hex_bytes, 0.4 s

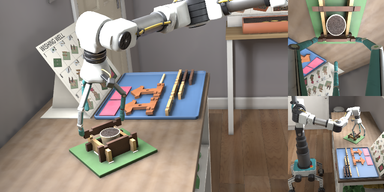R -191 500 1067, -14 97 21, -99 -13 -9, 128, tips 0 -74 200, 66 40 199, -52 30 201. Base. Camera 1383, -4 38 92, 100 10 0

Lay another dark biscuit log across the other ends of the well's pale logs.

7FE7E882B82C8108165B1800800800800800800800800800800800800
